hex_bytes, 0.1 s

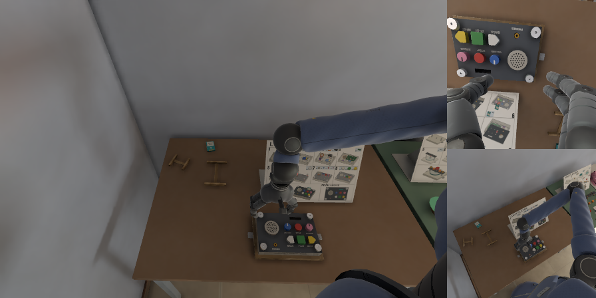R 180 776 386, 0 100 -1, -100 0 -1, 104, tips 0 -68 177, 15 59 178, -15 58 178. Base. Camera 924, 0 74 67, 100 0 0

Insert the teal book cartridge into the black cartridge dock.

73A89B7F780080080070D8008228008007D07FA8007D27E6800800800
